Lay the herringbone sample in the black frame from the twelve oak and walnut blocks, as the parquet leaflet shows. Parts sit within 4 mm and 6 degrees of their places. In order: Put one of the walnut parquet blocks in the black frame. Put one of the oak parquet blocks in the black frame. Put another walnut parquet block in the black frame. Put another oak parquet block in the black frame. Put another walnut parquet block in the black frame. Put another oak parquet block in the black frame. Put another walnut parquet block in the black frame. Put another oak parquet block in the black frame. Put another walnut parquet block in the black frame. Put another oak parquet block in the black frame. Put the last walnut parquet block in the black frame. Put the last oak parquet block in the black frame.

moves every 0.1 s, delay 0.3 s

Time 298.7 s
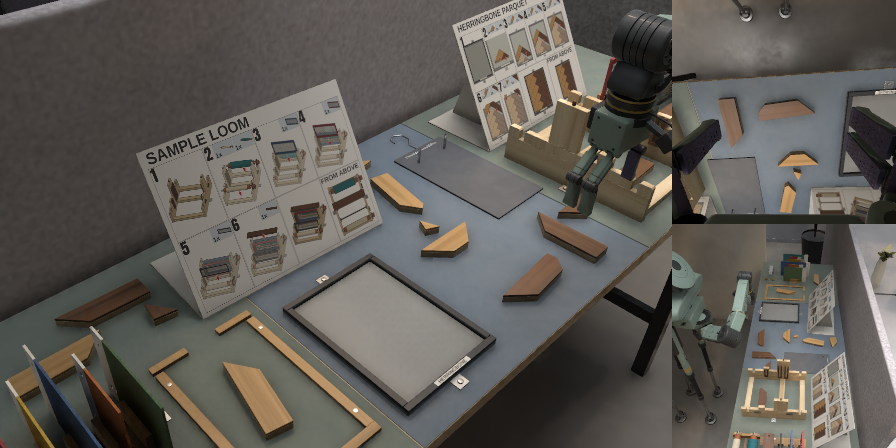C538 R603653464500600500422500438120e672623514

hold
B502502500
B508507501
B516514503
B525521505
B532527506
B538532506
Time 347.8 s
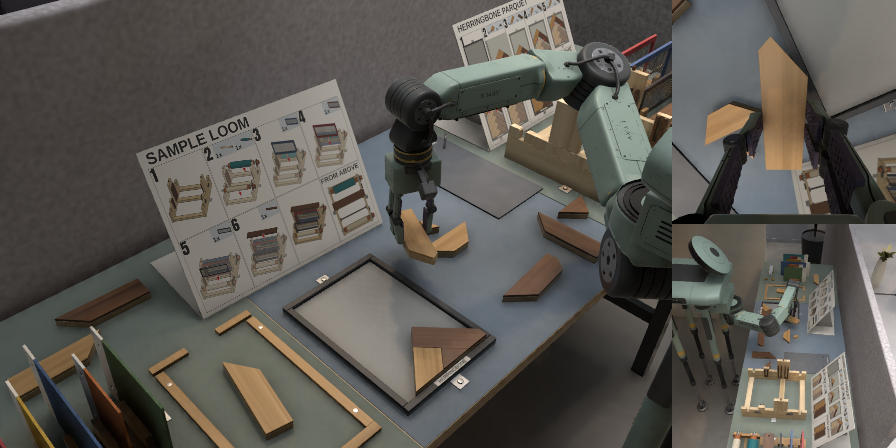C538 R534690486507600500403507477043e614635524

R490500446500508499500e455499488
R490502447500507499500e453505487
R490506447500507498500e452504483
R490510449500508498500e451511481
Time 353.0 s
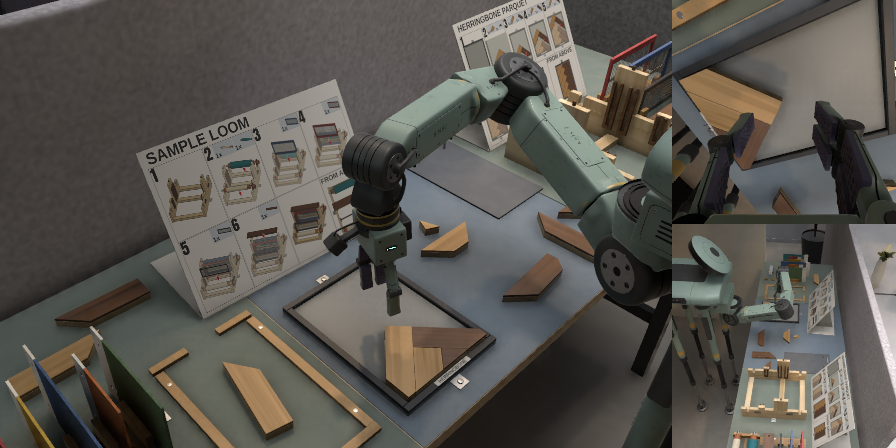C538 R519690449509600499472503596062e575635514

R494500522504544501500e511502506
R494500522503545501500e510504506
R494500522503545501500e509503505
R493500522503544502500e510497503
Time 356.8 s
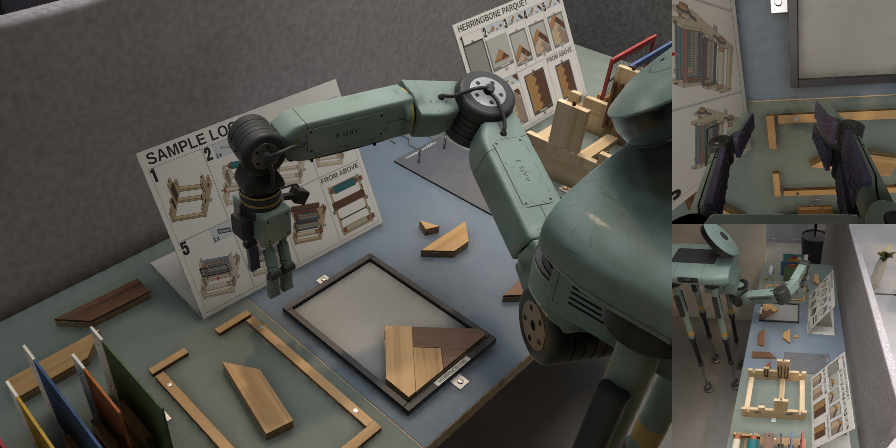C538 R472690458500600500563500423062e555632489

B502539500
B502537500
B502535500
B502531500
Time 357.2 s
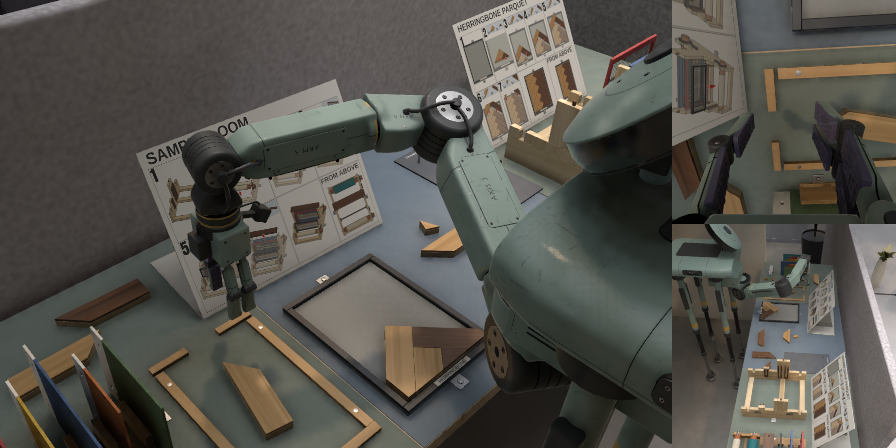C538 R456690445500600500563500423062e541632477

B502527500
B501523500
B501520500
B501516500
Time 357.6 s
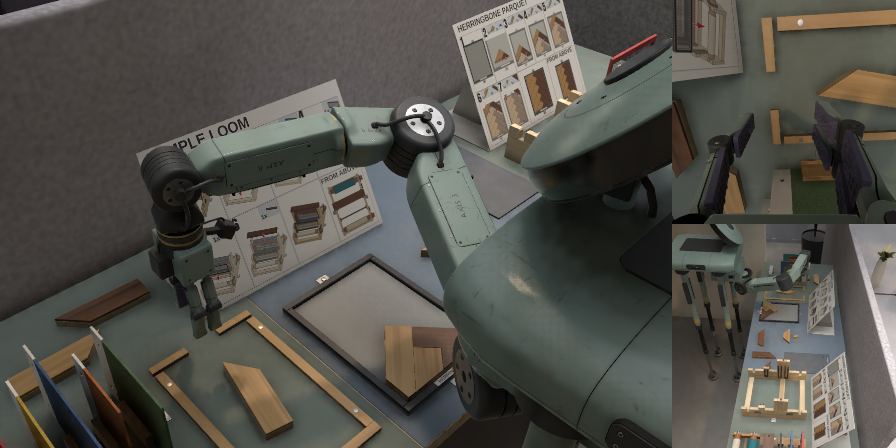C538 R445690437500600500563500423062e529632467

B501511500
B500507500
hold
hold
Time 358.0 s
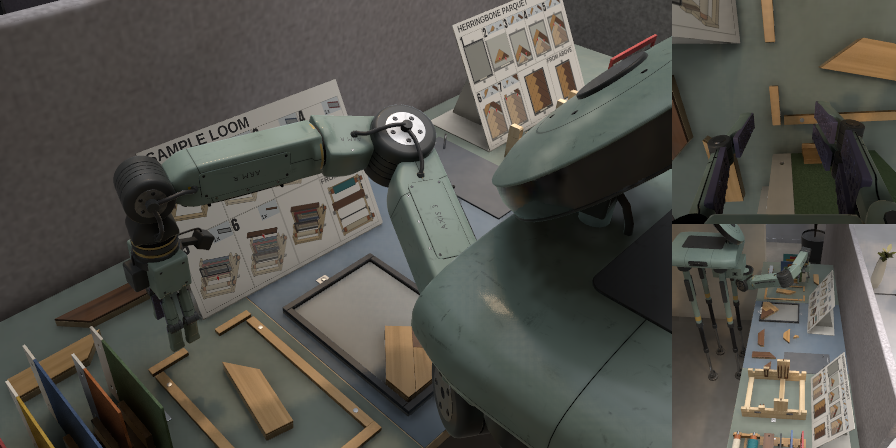C538 R438690430500600500563500423062e522632462

hold
hold
hold
R494501506
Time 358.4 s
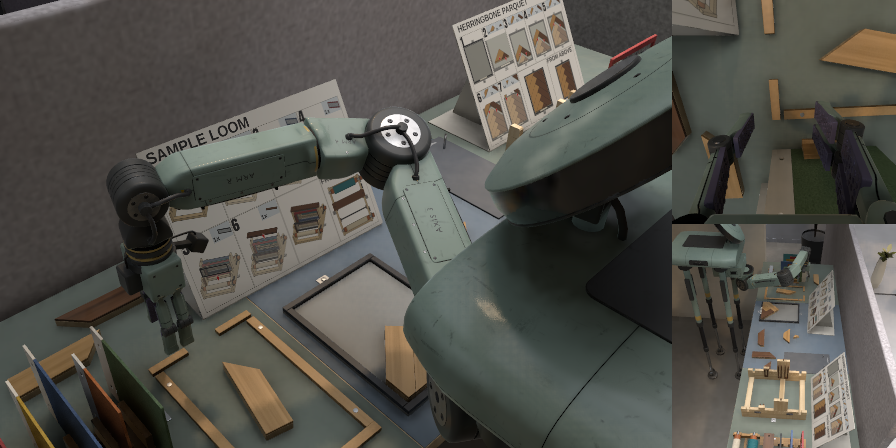C538 R436690429500600500563500423062e521632461

R485503515
R474505526
R465506535
R461506539
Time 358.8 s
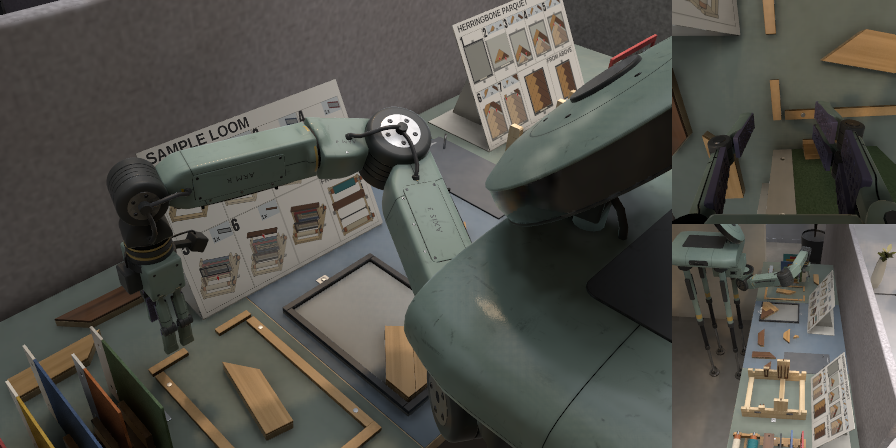C538 R436690429500600500564500423062e520632461

R460507540
R460507539
R461507538
R468505531
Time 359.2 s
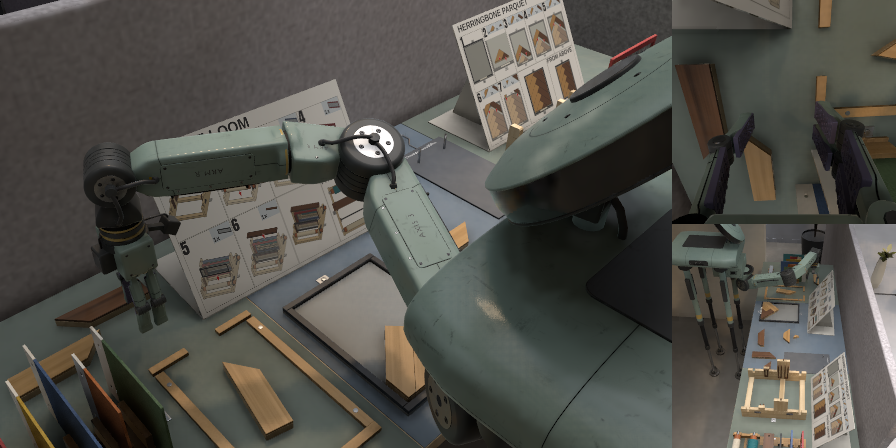C538 R424692441500600499564499423062e510637459

R478503522
R488502512
R494501505
R498500502
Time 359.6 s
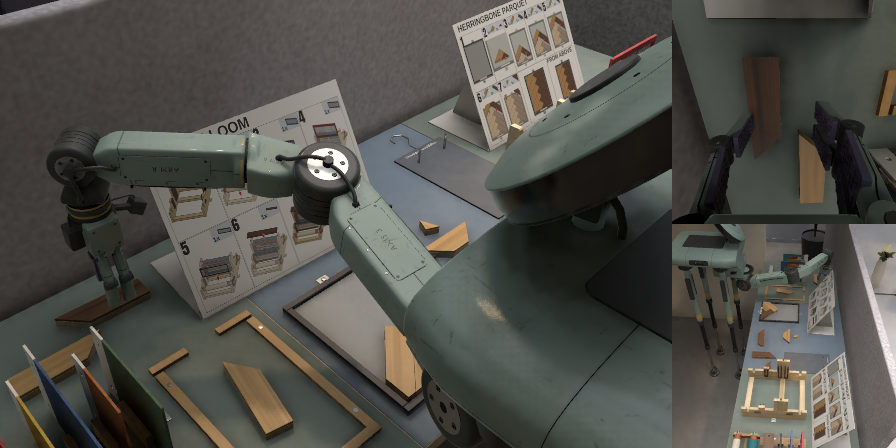C538 R406695459501600499563499423062e495643453

hold
hold
hold
hold
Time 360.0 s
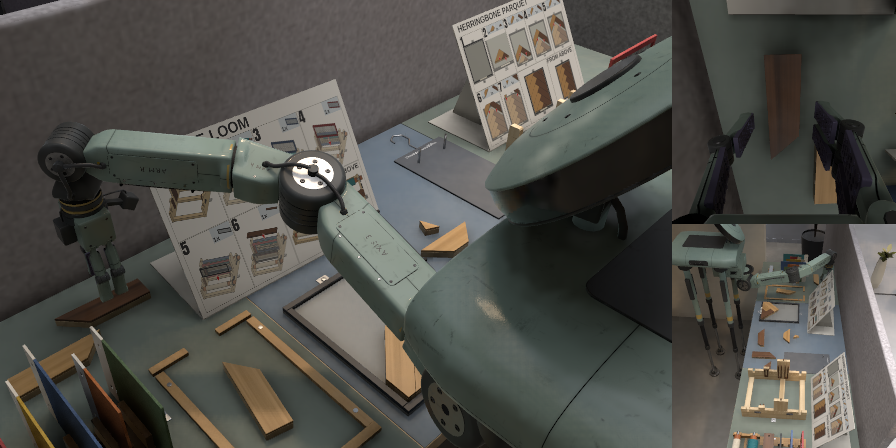C538 R402695462500600500564500423062e492644451

R499507500500499500500
R499514499
R499520499500499499500
R499521499500499500500
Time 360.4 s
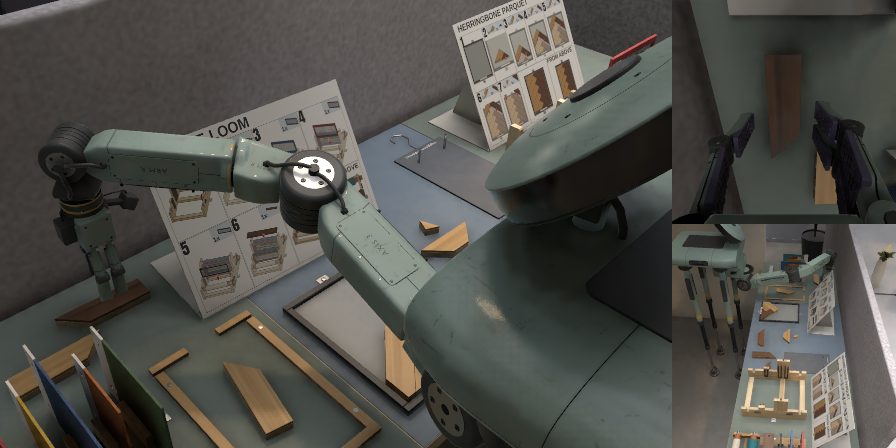C538 R402695462500600500563500423062e492644451

R499518499500499500500
R500513500
R500507500
hold
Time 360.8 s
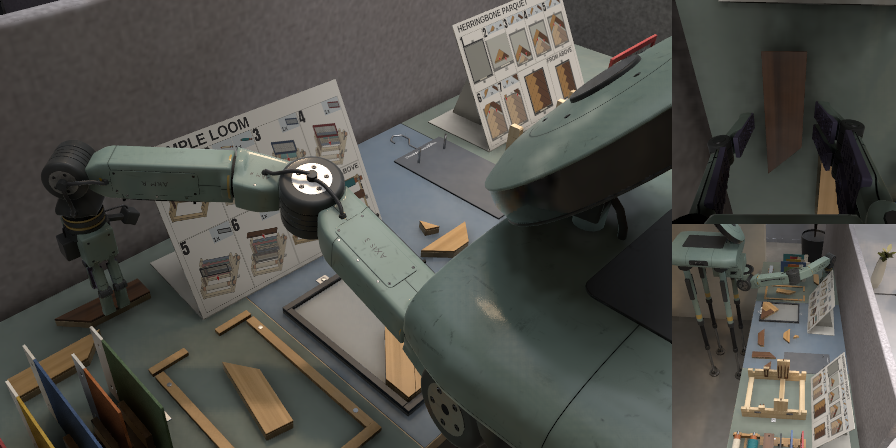C538 R402704462500600500565500424062e491647452

hold
R500500500500500500471
hold
hold
hold
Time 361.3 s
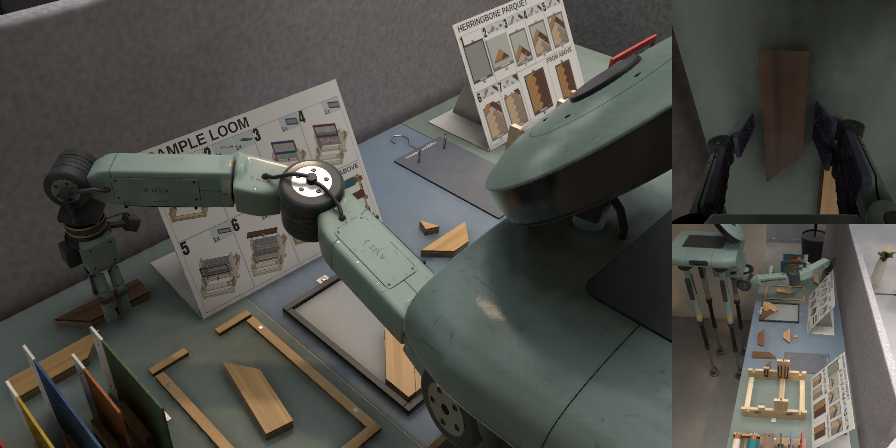C538 R402707462500600500565500424062e491649452

hold
hold
hold
hold
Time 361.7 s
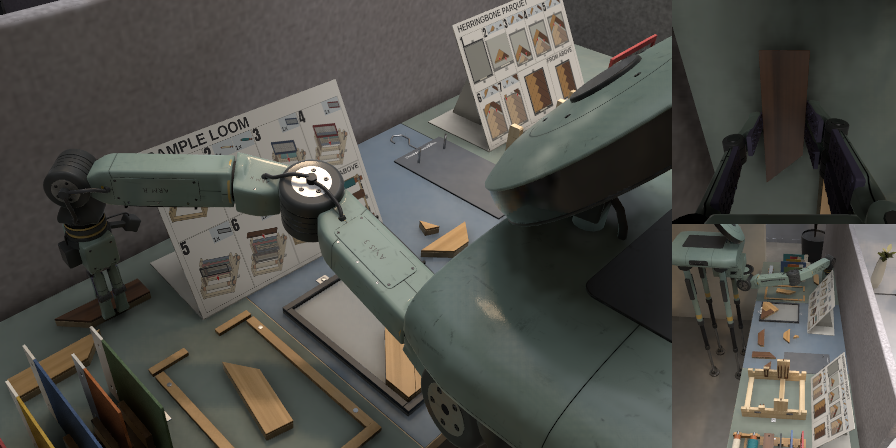C538 R402707462500600500565500424044e491649452

hold
hold
R500492501
R500481500
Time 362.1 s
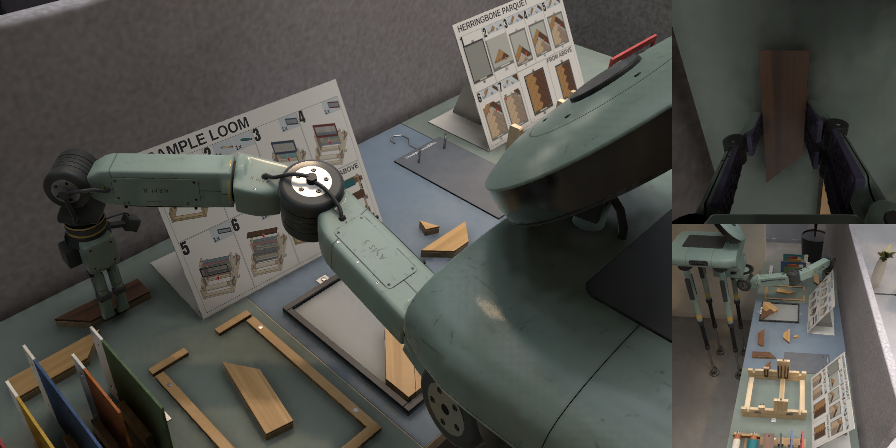C538 R402707462500600500565500424043e491649452

R501465499500498500500
R502453497500496500500
R506447493499491500500
R510447489499485500500
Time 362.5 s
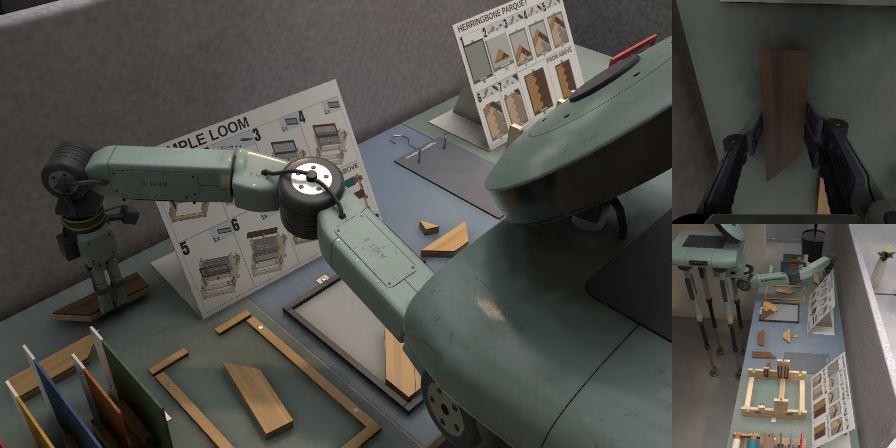C538 R402701462500600500565500424043e491647452

R513449486499480500500
R515451485499477500500
R521453485498474500500
R528457487498473500500
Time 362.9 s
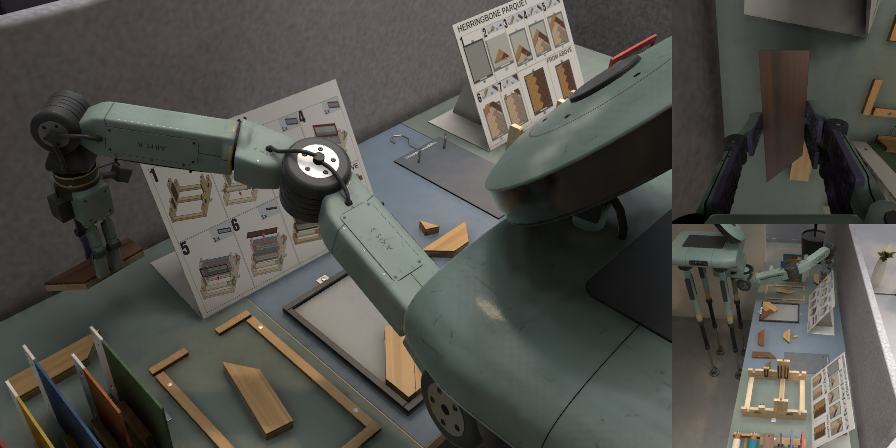C538 R404681459500600499575500434043e493637449

R538467490498473500500
R547476493498473500500e541493519
R551488497498474501500
R554496500498476500500
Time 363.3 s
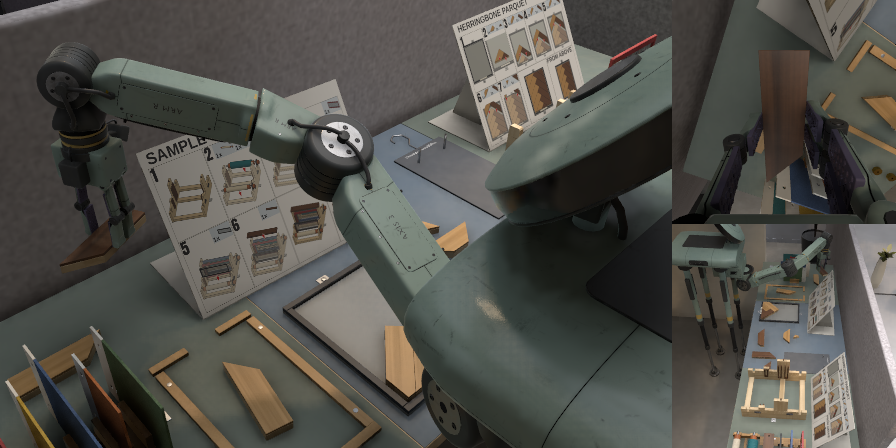C538 R413661453499600497594500466043e499628449

R555500501498477500500
R555500501498477500500
R556501501498477500500
R556501502498477500500
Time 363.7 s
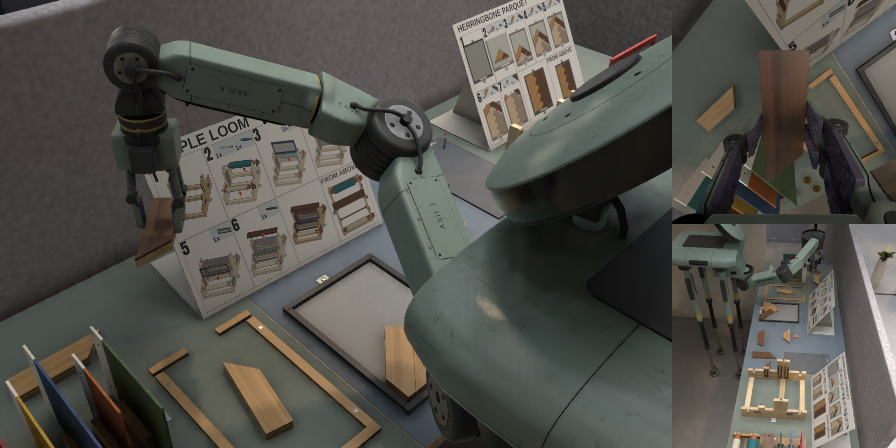C538 R435654451499600496600501504043e520626458

R556500502498477501500e552508505
R556500501498477501500e554506500
R557500500498477501500e555503495
R556501501498476501500e556501490
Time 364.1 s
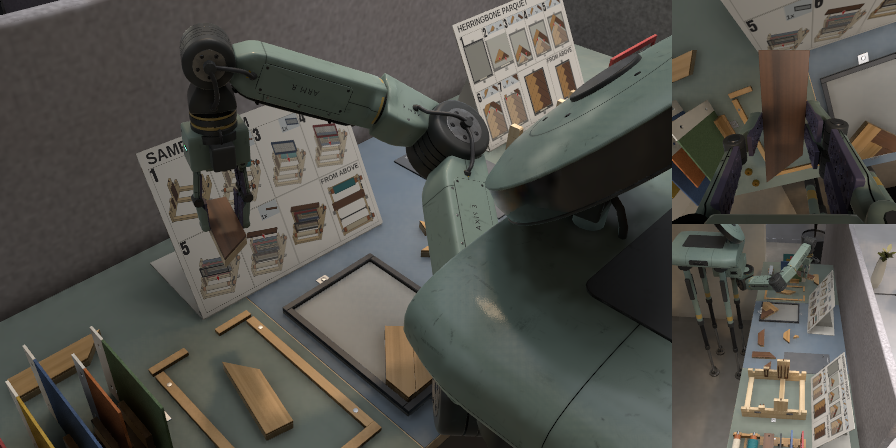C538 R461654452499600494591503542043e541631464

R555501501498477501500e553502486
R556501501498477501500e555501481
R555500501498477501500e554497474
R556500501498477501500e554497470
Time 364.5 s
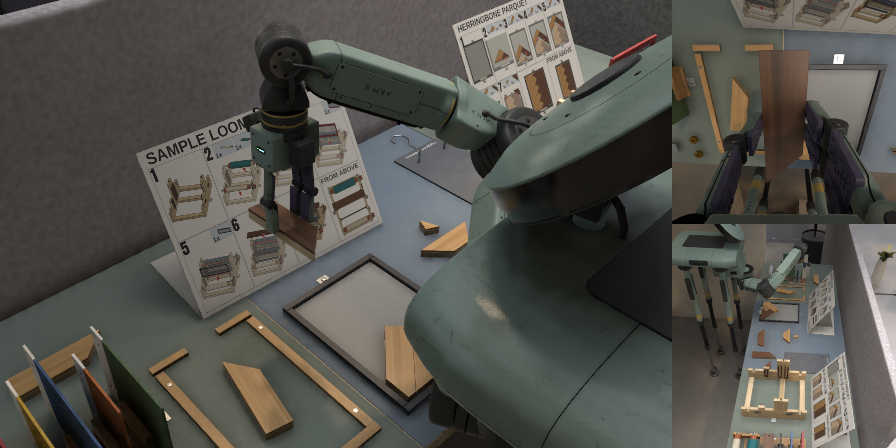C538 R485655452499600492570506571043e565632462

R556500501498477502500e549504470
R556501502498477502500e548506467
R553508501498478502500e545505463
R550516501498479502500e543505459
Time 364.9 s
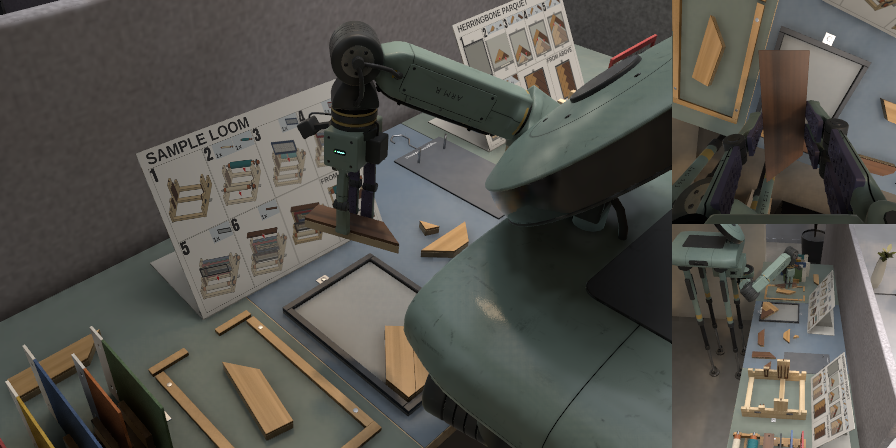C538 R509655452499599490542510590043e588632451

R540530501499484502500e537505459
R527543501499489501500e528507466
R513550500500494500500e518504475
R504552500e512508486
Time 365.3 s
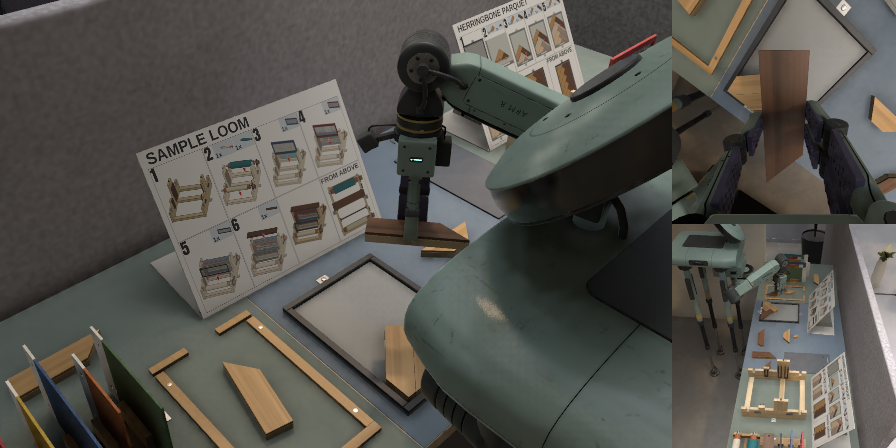C538 R531660453499599487512513598043e608635436

R501553500e510516496
R500549500e508521501
R500540500
R500529500
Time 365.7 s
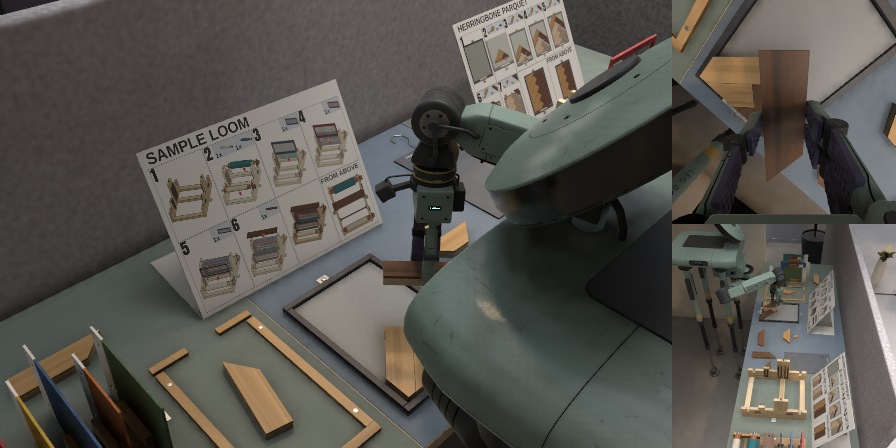C538 R536682453500599487504513599043e617638425

R500514500
R500506500
hold
hold
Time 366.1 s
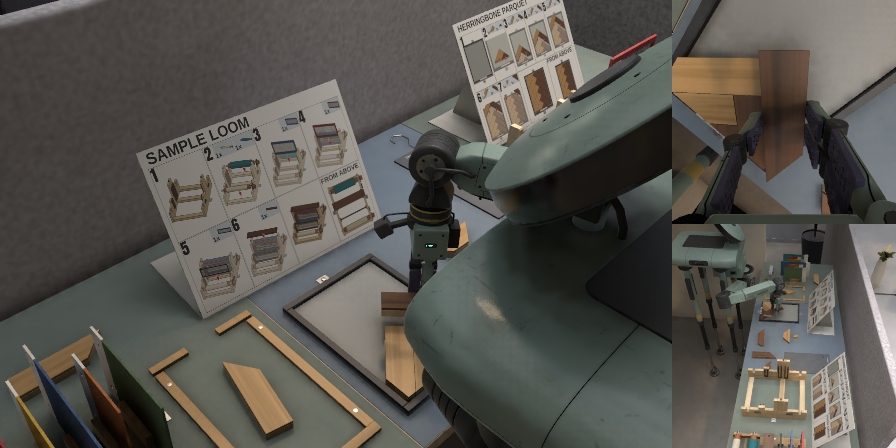C538 R536697453500599487504513599043e619645426

hold
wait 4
R500504501
R500509501
R500510500
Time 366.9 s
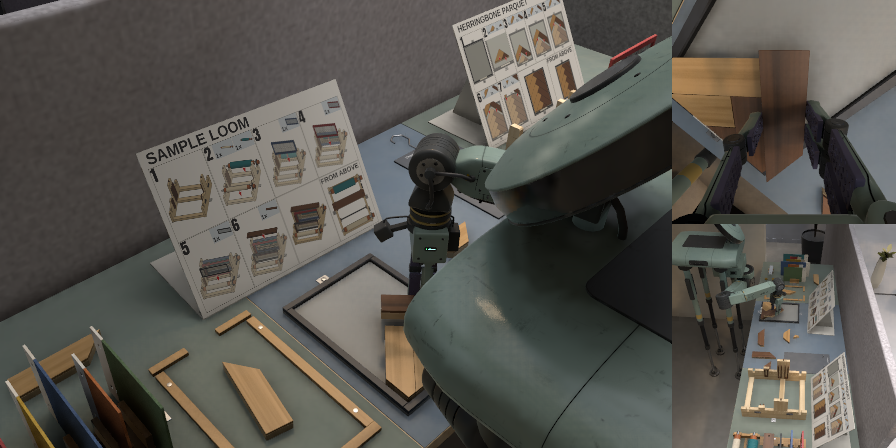C538 R536698453500599487504513599043e620646426

R500509500
R501508499
R502507499
R503504499
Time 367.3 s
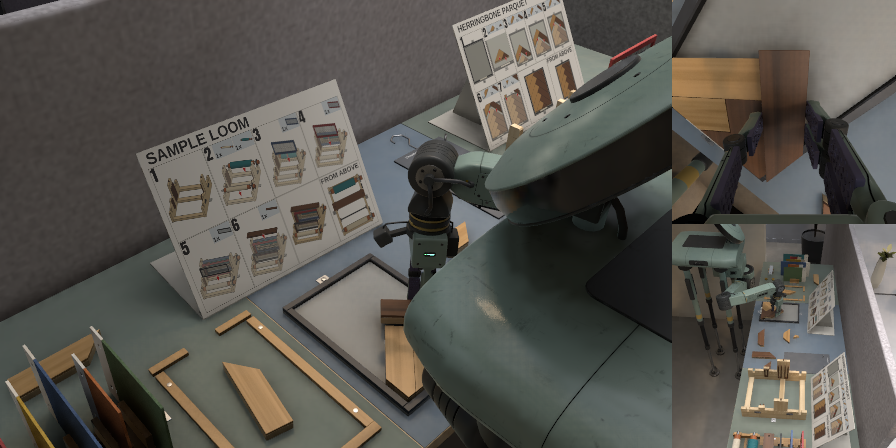C538 R536701453500599487504513599043e620647426

R503502499
R502501499
R502501499
hold
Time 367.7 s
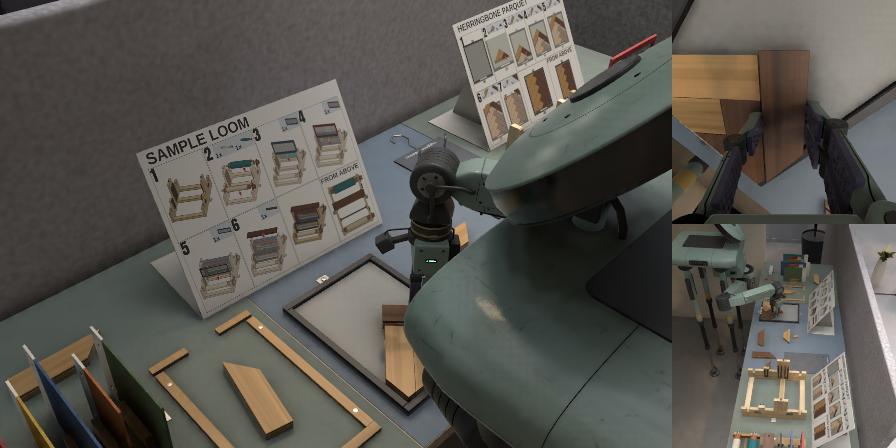C538 R537704452499599487504513599043e621649426

hold
hold
R500500500500500500510
R500500500500500500509
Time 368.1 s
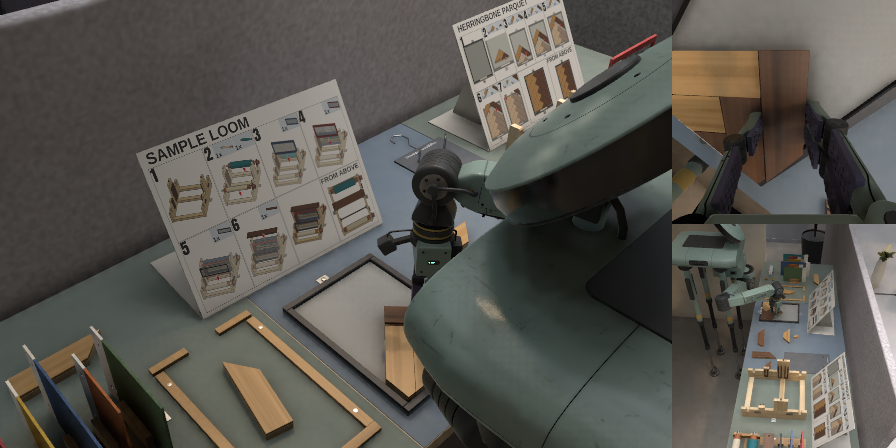C538 R538704452499599487504513599043e621649425

hold
hold
hold
hold
R500500498
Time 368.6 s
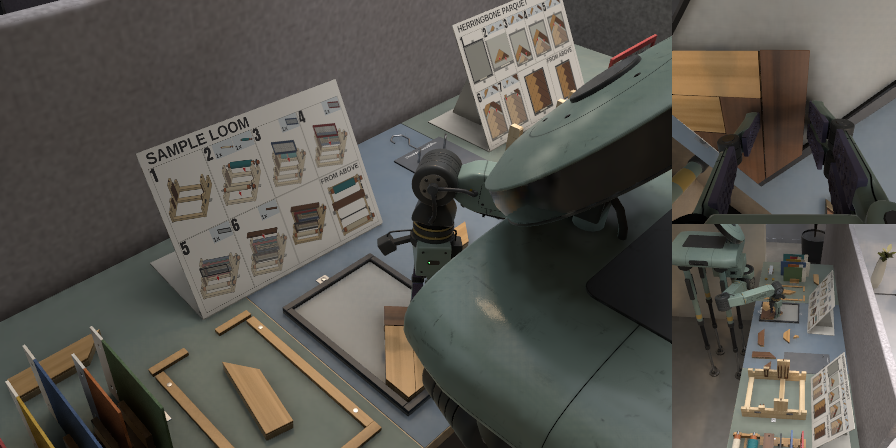C538 R538704452500599487504513599053e621649425

R500499495
R500499495
hold
R499495500
R499487500
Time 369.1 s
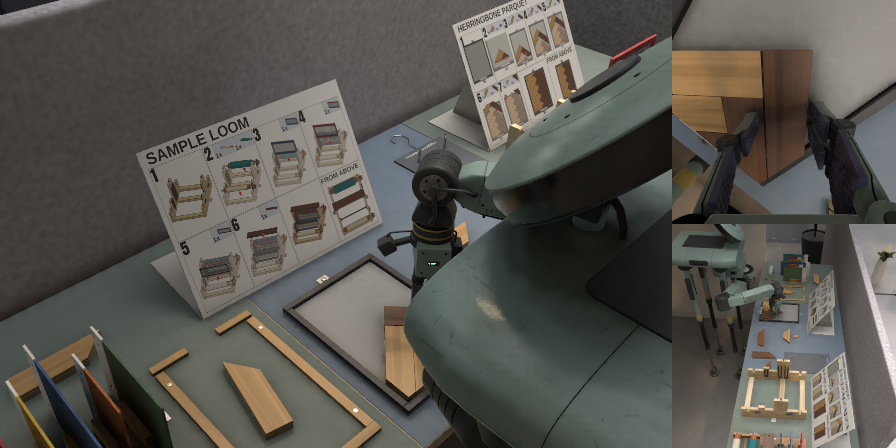C538 R538704451499599487504513599052e621649424

R499473501
R499458501
R499447501
R499445501
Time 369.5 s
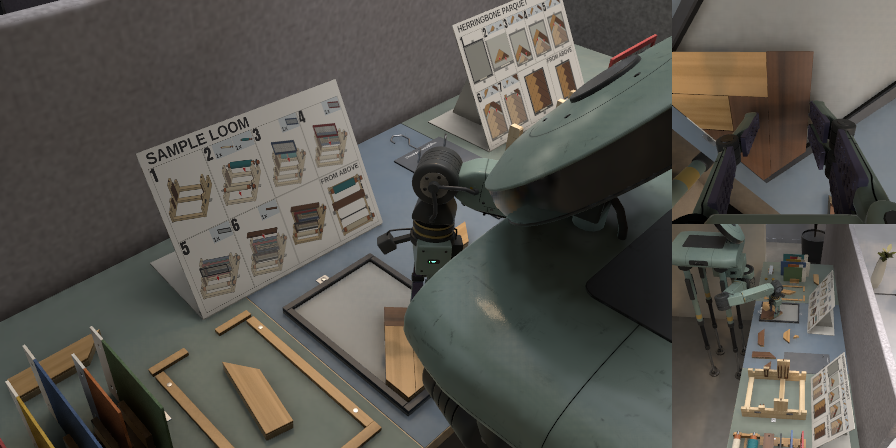C538 R538702451499599487504513599052e621648424

R499443502
R498444502
R493447501499499500500e484481511
R483457499500497500500e479491525
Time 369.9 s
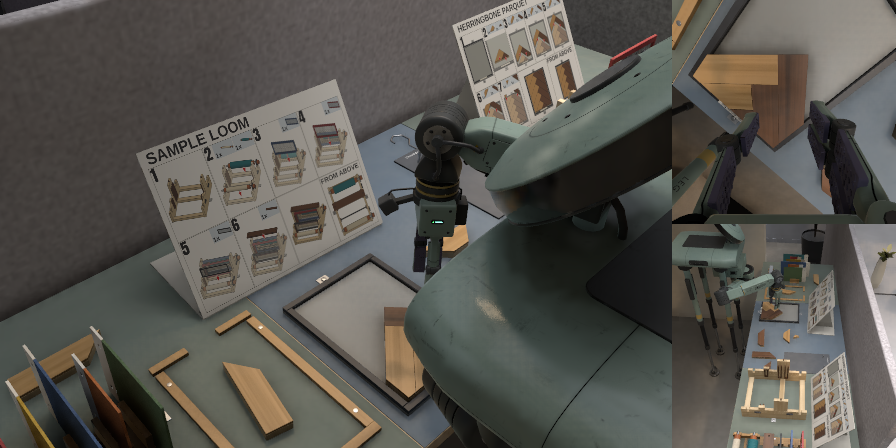C538 R537681451499599488504512599052e619639423

R469470496500495500510e472497537
R456485493500494500500e465498542
R447496492501492500500e458498543
R443500491501491501500e455493537
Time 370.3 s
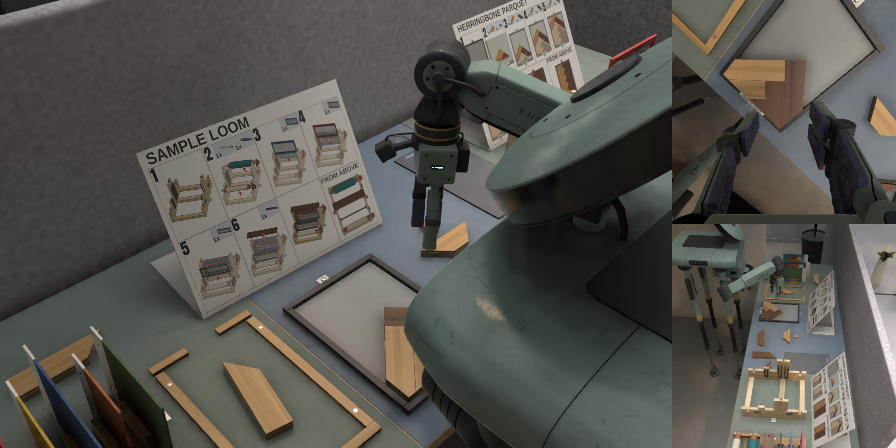C538 R534658451499599488502512599052e612631428

R442500491501491501500e452492533
R443500491502492502500e450491528
R443501491502492502500
R444501491501492502500
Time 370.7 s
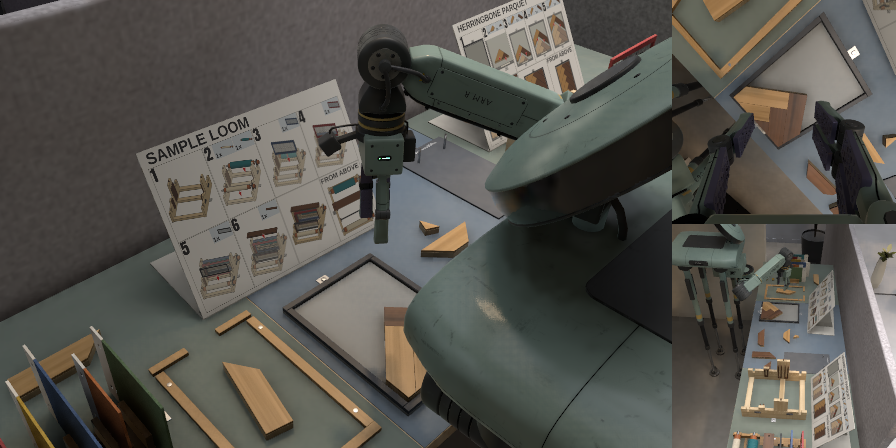C538 R513655448500599489491511599062e595629445

R442500491502491501500
R442500491502491501500e443496514
R443500491502491502500e440505515
R442501491502491502500e441504509
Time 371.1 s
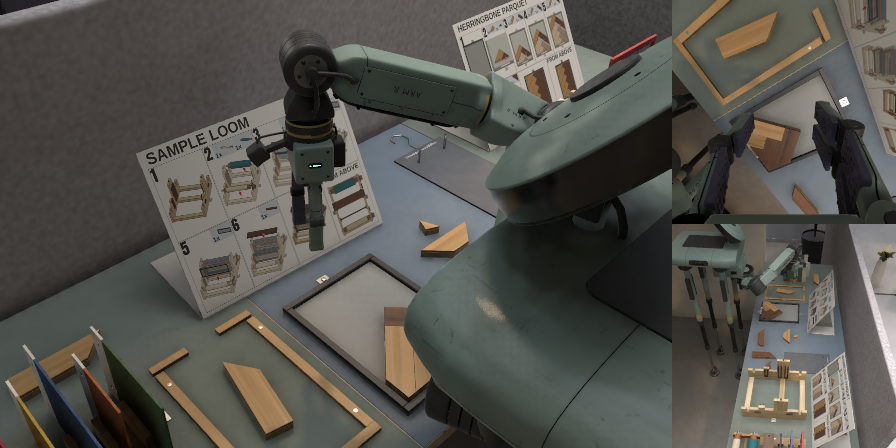C538 R488654444500600491479509597062e573624455

R442501491502492502500
R443501491502492502500
R444501492502491501500
R443501492502491501500
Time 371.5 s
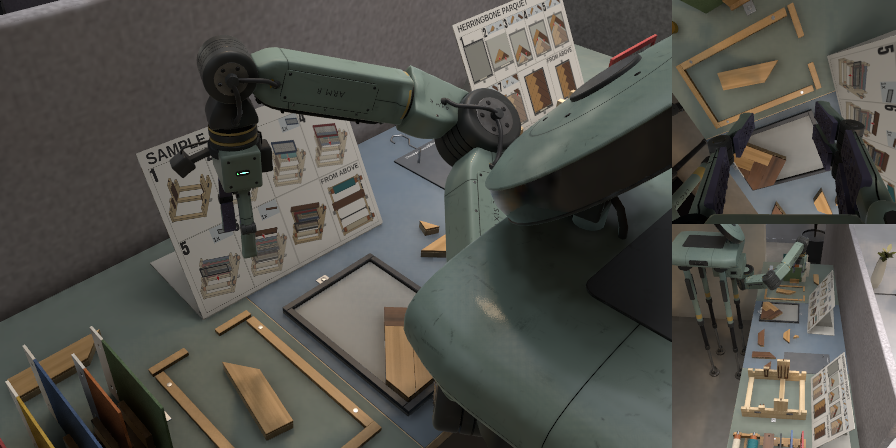C538 R467654441501600493467507594062e547624460

R443501492502491502500
R443500492502492502500
R444500492502492501500
R442501491502491501500
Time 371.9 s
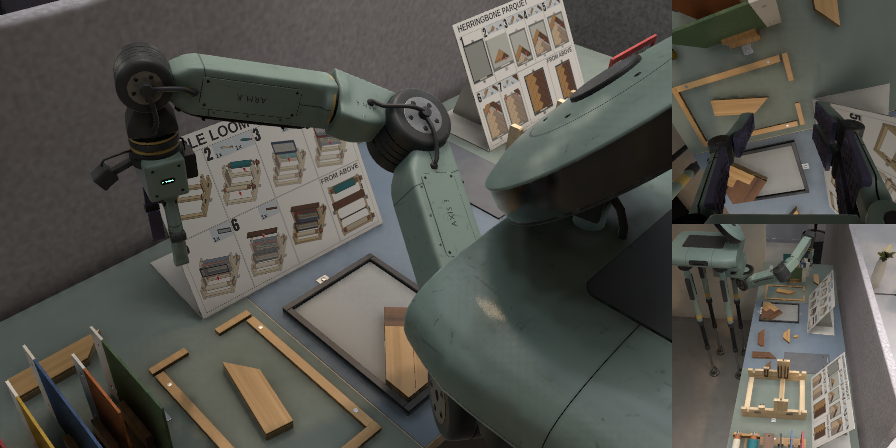C538 R439655436501600495454505589062e522623456

R443503492502491501500
R444506493502492502500
R447515493502492502500
R456529494502493501500
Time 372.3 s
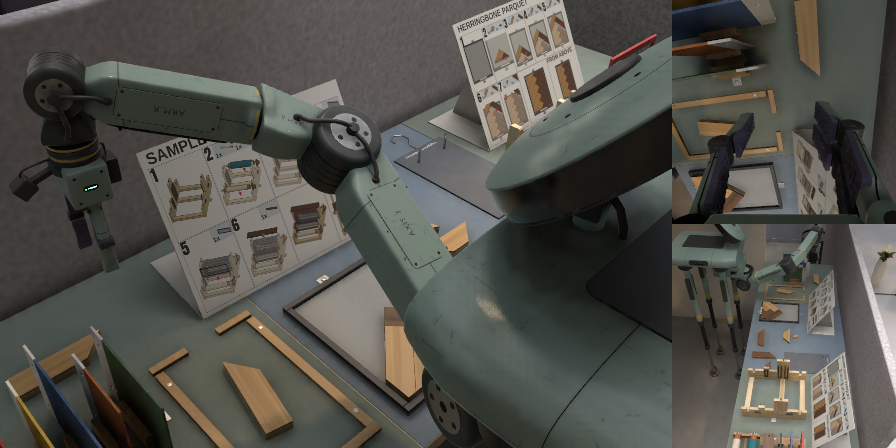C538 R415654432501600497443503582062e498624445

R469543496502495501500
R483553499
R493556501e505519520
R498557502
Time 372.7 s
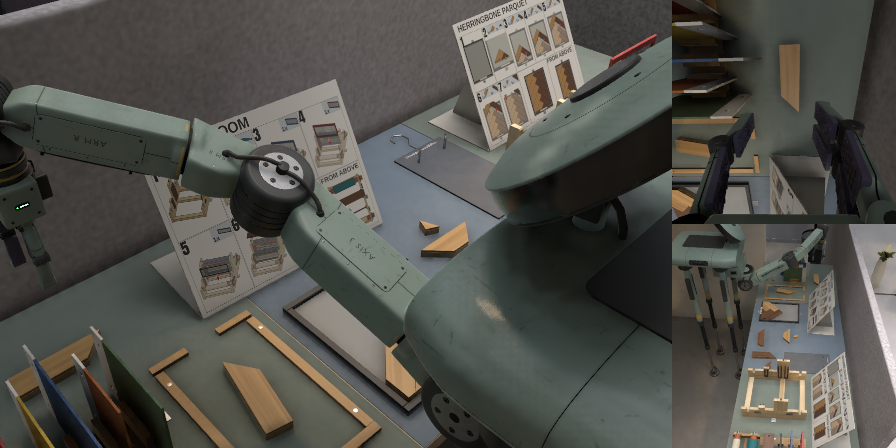C538 R393661428501600498434502575062e477630429

R500548501
R501537501
R501524501
R500512500
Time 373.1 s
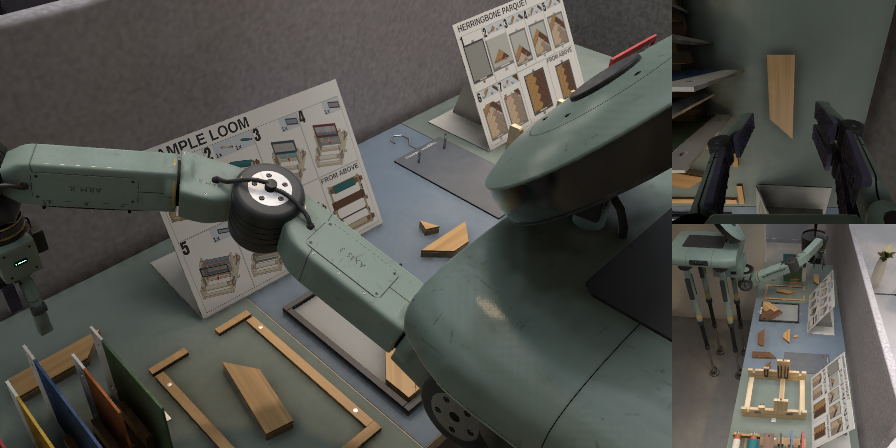C538 R389684428501600500432500574062e477639434

R500504500
hold
hold
hold
